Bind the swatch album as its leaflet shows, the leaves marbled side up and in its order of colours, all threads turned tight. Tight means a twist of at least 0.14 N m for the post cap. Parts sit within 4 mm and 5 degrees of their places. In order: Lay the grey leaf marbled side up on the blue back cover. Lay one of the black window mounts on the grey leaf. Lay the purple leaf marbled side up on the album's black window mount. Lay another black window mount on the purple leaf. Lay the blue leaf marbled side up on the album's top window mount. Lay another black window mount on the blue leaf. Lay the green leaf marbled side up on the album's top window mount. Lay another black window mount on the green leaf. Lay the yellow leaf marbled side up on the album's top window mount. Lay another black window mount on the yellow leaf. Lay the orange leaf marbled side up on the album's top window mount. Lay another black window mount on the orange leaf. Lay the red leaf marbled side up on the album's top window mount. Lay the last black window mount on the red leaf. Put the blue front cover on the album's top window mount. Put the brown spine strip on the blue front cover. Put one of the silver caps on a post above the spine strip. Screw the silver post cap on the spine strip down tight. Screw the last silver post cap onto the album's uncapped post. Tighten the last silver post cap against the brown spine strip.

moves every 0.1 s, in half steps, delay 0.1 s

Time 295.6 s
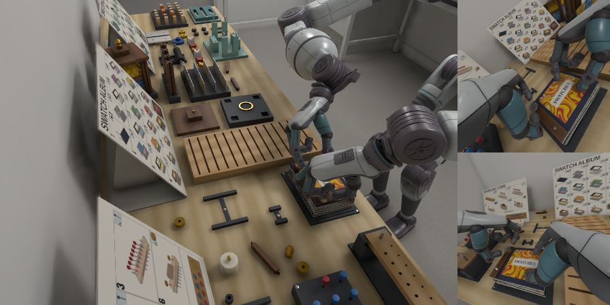C543 R556645398520571432404500472026t524526653i522590654m509554591e566618558 L555646368499600500599501487022t524472633i525414635m509445593e693579347

Lt500498500
L500504500500498500500t501494498i501505498m500500497
Lt500499500i500501500m500501500
Lt500498500i500502500m500501500
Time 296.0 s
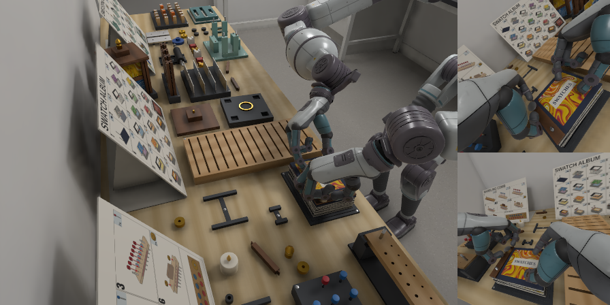C543 R556645398520571432404500472026t524526653i522590654m509554591e566618558 L555647368499600500600501490016t524468633i526417635m509446592e693579347

Lt500501501i500500501m500500502
Lt500497500i501504500
Lt500496500i501504500
Lt500496500i500505500
Lt500497500i500504500
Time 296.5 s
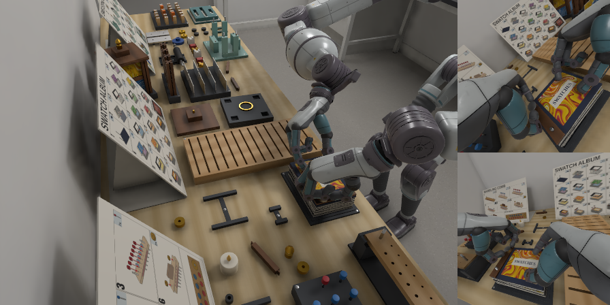C543 R556645398520571432404500472026t524526653i522590654m509554591e566618558 L555647368499600500600501490011t524465633i526421635m509446593e693579347

Lt500497500i500499500
Lt500497498i501504498m500500498
Lt501492496i502510495m500501496
L498502500500504500500t501488494i502514493
L498502500498526500500i502513494m500500496
L498502500498550500500t501487495i502514495m500500496
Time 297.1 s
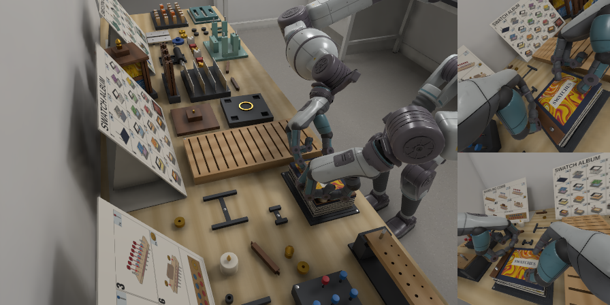C543 R556645398520571432404500472026t524526653i522590654m509554591e566618558 L555647368499600500599501486007t524463632i527424634m509446589e692580347

L496502499500560500500m500500496e472510509
L496502499500566500500m500500496e462530515
L496502499500572498500t501486494m500500496e452558525
L496504501500576498500e436572536
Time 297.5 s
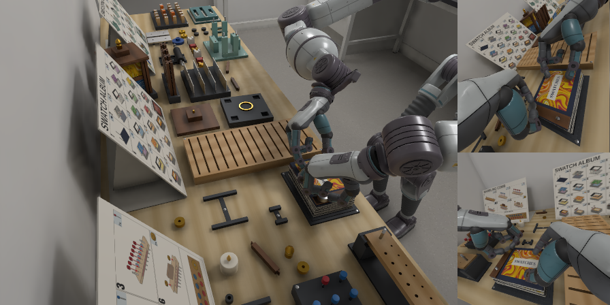C543 R556645398520571432404500472026t524526653i522590654m509554591e566618558 L555646369499600499578500437007t524463633i527425635m509446583e685587350

L498504502502554498500m500500496
L498504500502524498500e475522515
hold
Lm500498499
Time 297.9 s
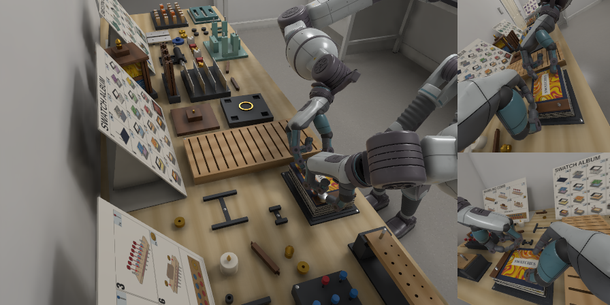C543 R556645398520571432404500472026t524526653i522590654m509554591e566618558 L555646369498600500560501420007t524463633i527425635m509446580e678594354

hold
L498506500498530498500
L498506500498574498500
L496506501498598498500
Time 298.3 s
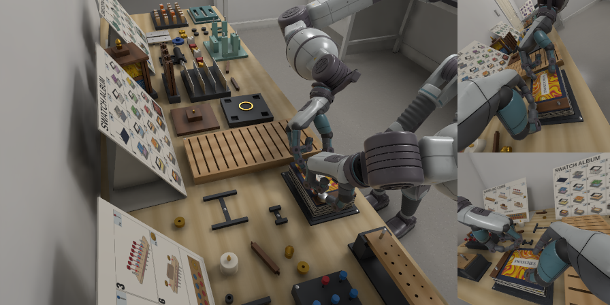C543 R556645398520571432404500472026t524526653i522590654m509554591e566618558 L555646369498600500546501411008t524463633i527425635m509444579e670594358

L497504504498606498500
L498504502498582498500
L498504502499538496500
L498504500
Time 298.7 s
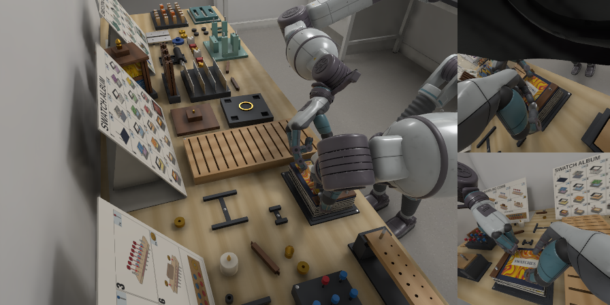C543 R556645398520571432404500472026t524526653i522590654m509554591e566618557 L555646370498600501483500401008t525463633i527425635m509444579e653591367

hold
Li502511494
Lt501493497i501506497
Lt500501500i500501500
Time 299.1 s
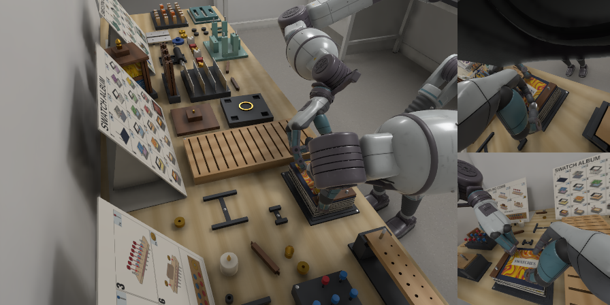C543 R556645398520571432404500472026t524526653i522590654m509554591e566618558 L555646370499600500482500402008t525463633i527425634m509444579e652591367

L498502500i500499500
hold
Lt500501500i500499500
Lt500502500i500498500
Lt500506500i499494500m500500501
Lt499508501i498490500m500501506
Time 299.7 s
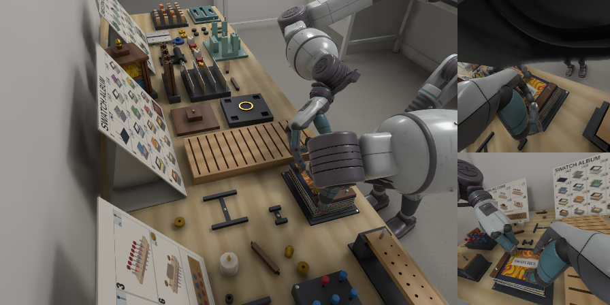C543 R556645398520571432404500472026t524526653i522590654m509554591e566618558 L554646370499600500482500402012t525466633i527423635m509444579e652591368

Lt499504500i499493500m500500507
Lt500499500m500500507
Lm500500507
Lt500498500m500501506
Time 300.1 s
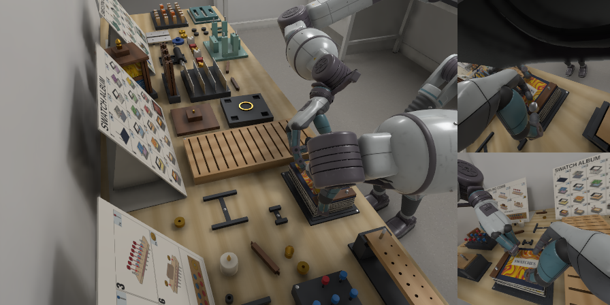C543 R556645398520571432404500472026t524526653i522590654m509554591e566618558 L555646370499600500482500402020t524470633i525414635m509445588e652591368

L498498498m500501504
L498496498t500499500
L498496500500478500500m500500501
L498500498500442500500e565512462
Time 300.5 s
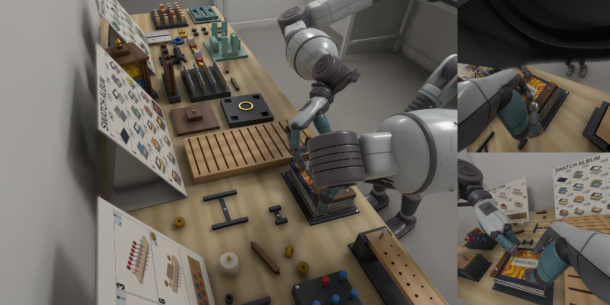C543 R556645398520571432404500472026t524526653i522590654m509554591e566618558 L554646370499600500484500401019t524469633i525414635m509446592e653591367

L501502494500418502500
L503500494502412502500
L501500496504412503500e603514455
L501502496503412505500
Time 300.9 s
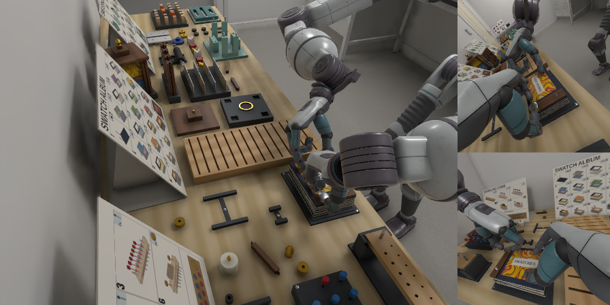C543 R556645398520571432404500472026t524526653i522590654m509554591e566618558 L554646369501600499542499409018t524469633i525414635m509446593e673594356

L500500498501416504500
L502500498501420504500e577488470
L502502498501424504500
L502500498501428504500e552498486
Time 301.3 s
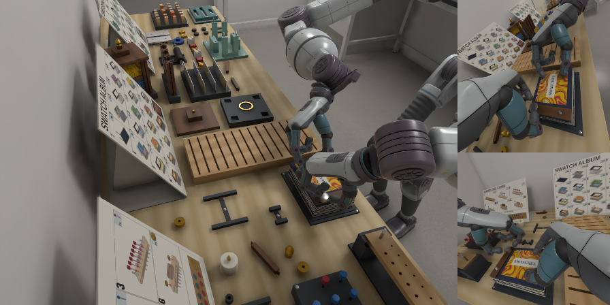C543 R556645398520571432404500472026t524526653i522590654m509554591e566618558 L555646368501600499587499451018t524469633i525414635m509446593e689592350

L502502500501432504500e537526497
L502506500502452502500e522538504
L500510500
L498508500e503516505
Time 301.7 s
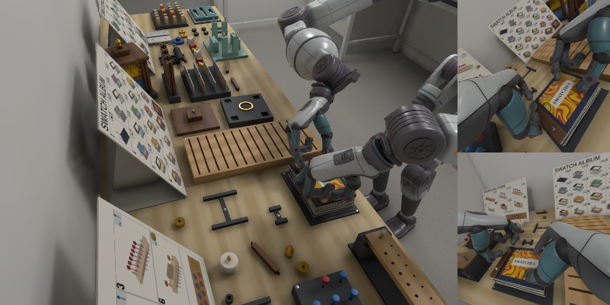C543 R556645398520571432404500472026t524526653i522590654m509554591e566618558 L555646368500600501600500490018t524469633i525414635m509446593e693597350

hold
hold
hold
Lt500498500i500502501
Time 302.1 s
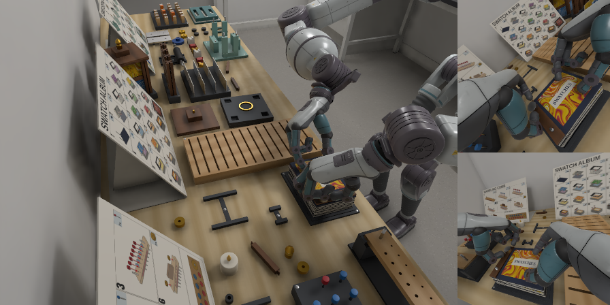C543 R556645398520571432404500472026t524526653i522590654m509554591e566618558 L555647368499600500600501490018t524469633i525414635m509446593e694599351

Lt500495500i501504501
Li501505500
Li501505500
Lt500503500i500505500
Li500505500
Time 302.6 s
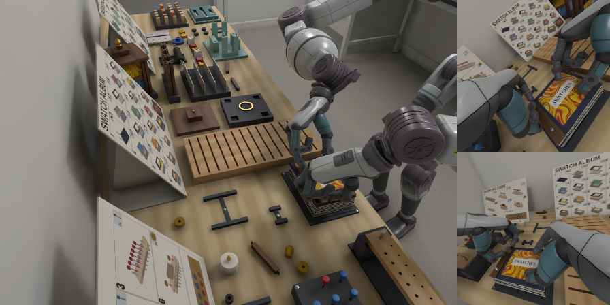C543 R556645398520571432404500472026t524526653i522590654m509554591e566618558 L555647368499600500600501490011t524465634i526420635m509446593e694599351

Li501505500
Lt500496498i501504498m500500499
Lt501489496i502508495m500500496
Lt501485495i502513493
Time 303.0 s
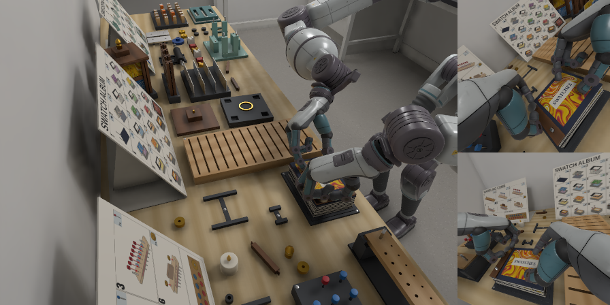C543 R556645398520571432404500472026t524526653i523589654m509554591e566618558 L555647368499600500600501490010t524465633i527424635m509445592e693599351

Lm500500496
Lt501487496i502514494m500500496
L498500500500510500500m500500496e498492498
L498502500500538500500t502487495m500500496e490488498
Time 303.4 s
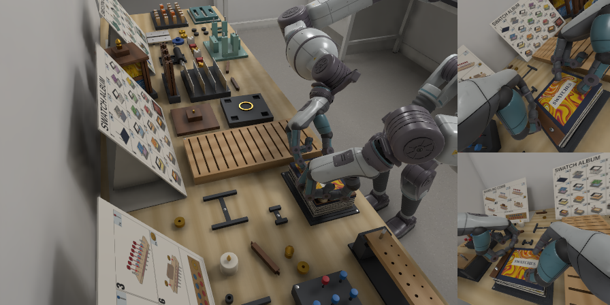C543 R556645398520571432404500472026t524526653i522590654m509554591e566618558 L555647368499600500599501489007t524463633i526424635m509445586e693598351

L498502500500562500500i503514493m500500496
L496502499500570500500
L496502501500576500500m500500496
L498502502500580500500
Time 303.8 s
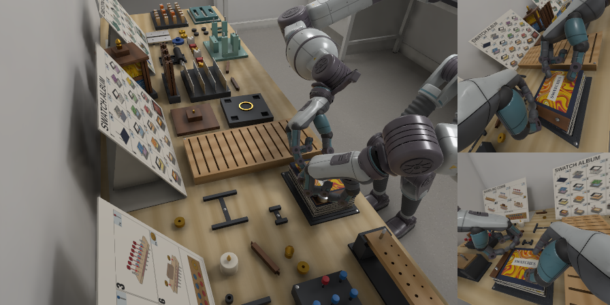C543 R556645398520571432404500472026t524526653i522590654m509554591e566618558 L555646368499600499585501447007t525463633i527425635m509445582e685598353

L498502502500564500500
L498502502500530498500m500499499
hold
hold
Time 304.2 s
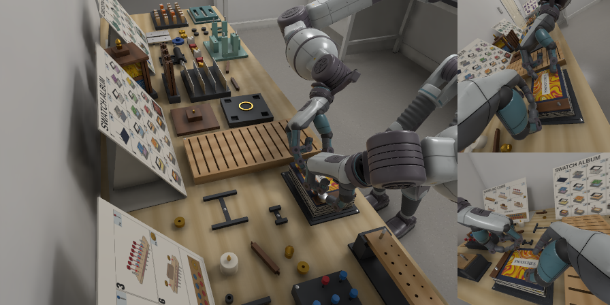C543 R556645398520571432404500472026t524526653i522590654m509554591e566618558 L555646369499600500560501420008t525463633i527425635m509445579e678599356

L498504500500542498500e454490517
L498504502500584500500
L495504503498602500500
L497502504498604498500e380466560
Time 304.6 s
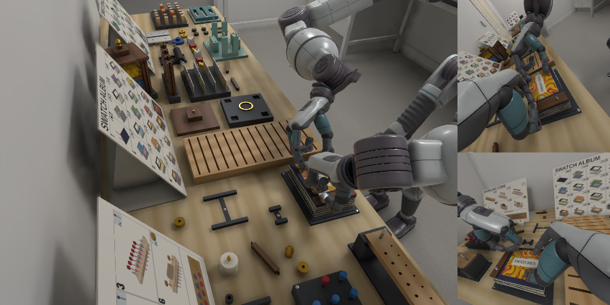C543 R556645398520571432404500472026t524526653i522590654m509554591e566618558 L555646369498600500524500403008t525463633i528425635m509444579e663596362

L497502504499574496500
L496502501499530496500
hold
hold
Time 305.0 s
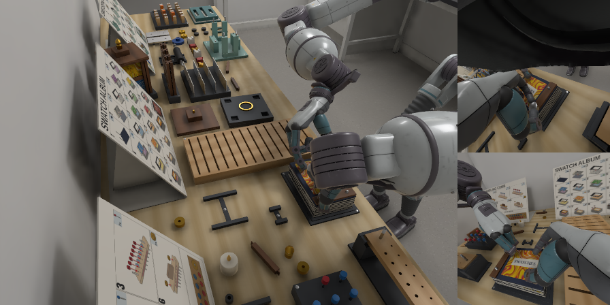C543 R556645398520571432404500472026t524526653i522590654m509554591e566618558 L555646370499600500482500402008t525463633i528425635m509444579e652593368

Lt500489495i501512494
L498502500t500495498i500505498
Lt501500500i501500500
Lt500501500i501499500
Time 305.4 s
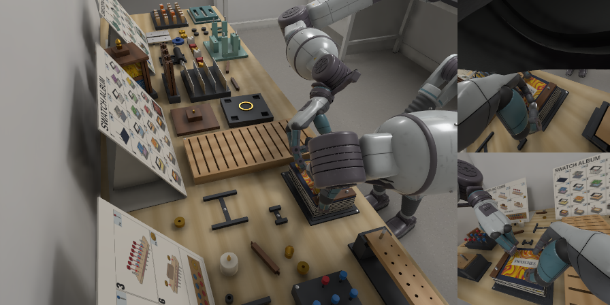C543 R556645398520571432404500472026t524526653i522590654m509554591e566618558 L555646370499600500482500402008t525463633i527425635m509444579e652592368

hold
Lt500501500i500499500
Lt500503500i500498500
Lt500507501i499493500m500501503
Lt499507500i498490499m500501507
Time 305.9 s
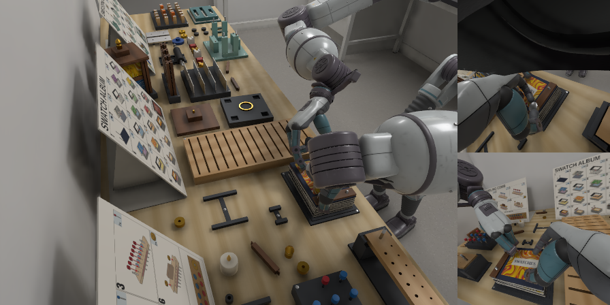C543 R556645398520571432404500472026t524526653i522590654m509554591e566618558 L554646370499600500482500402013t525466633i528422635m509444579e652592368

Lt499503500i498494500m500500507
Lt499499500i499498500m500500508
Lt500497500m500500507
L500500500t500498500
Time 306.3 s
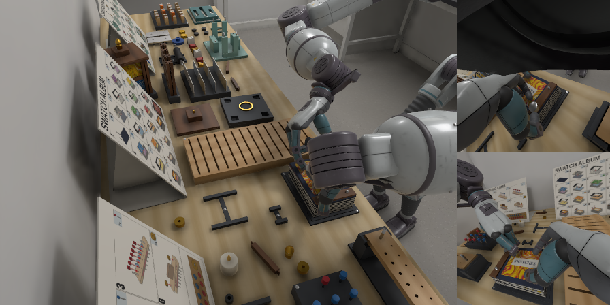C543 R556645398520571432404500472026t524526653i522590654m509554591e566618558 L554646370499600500482500402020t524470633i526414635m509445588e652592368

L500498500m500500503
L498496498500498500500
L498496498500472500500
L498500498500436500500
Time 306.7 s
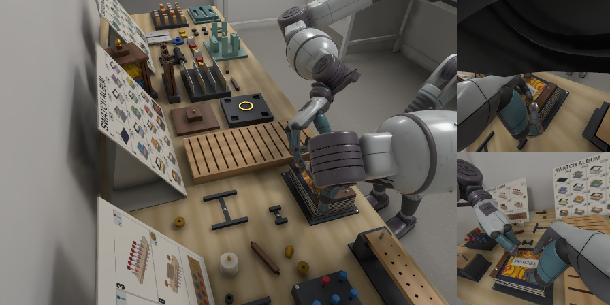C543 R556645398520571432404500472026t524526653i523589654m509554591e566618558 L554645370499600499490499400018t524469633i526414635m509446593e654593367

L501502494502416502500e594524449
L503502494502412502500
L503500496502412502500
L500502498503412505500e598512460
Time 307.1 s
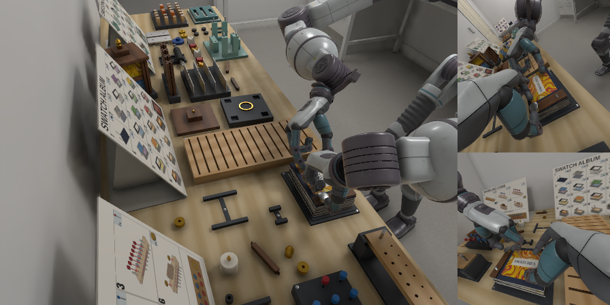C543 R556645398520571432404500472026t524526653i522590654m509554591e566618558 L554646369501600499545498411018t524469633i526414635m509446593e674597357

L501500496503416505500
L503502496501420504500
L502502498501424504500e563488478
L504502501502426502500e549504487
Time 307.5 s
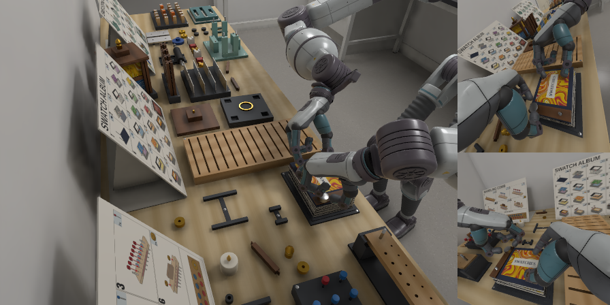C543 R556645398520571432404500472026t524526653i522590654m509554591e566618558 L555645368500600499589499454018t524469633i526414635m509446593e689596351

L502502500502434502500e535532501
L500510500500460502500e519540508
L498510498e507528507
hold
